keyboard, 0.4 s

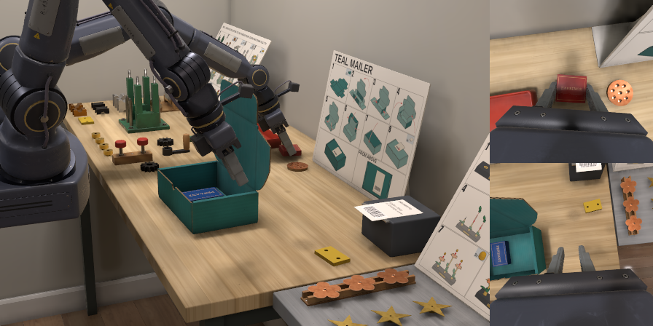R -13 478 1312, 41 90 15, 35 0 -94, 28. L 123 614 1916, 45 89 6, 14 0 -99, 56. Base. Camera 640, 0 33 95, 100 0 0

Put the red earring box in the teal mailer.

L> a31 r72 s12 q1 x10
